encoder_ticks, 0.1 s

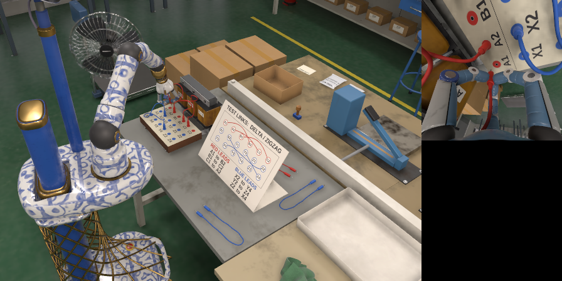R joints -57 52 1 81 -16 37 -71, 412 485 91, 23 8 -97, -75 65 -12, 8, tips 0 -14 132, 9 6 130, -8 8 131. Torso joints 586. Base. Camera 64 -1267 1359, 23 72 -65, 95 -30 1
1401,2636,2061,2967,1868,2473,1244,8,0,-14,132,9,6,130,-8,8,131,586,0,0,2048

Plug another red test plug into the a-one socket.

1451,2666,2113,2907,1904,2552,1187,0,0,-10,130,4,3,126,-5,6,130,586,0,0,2048
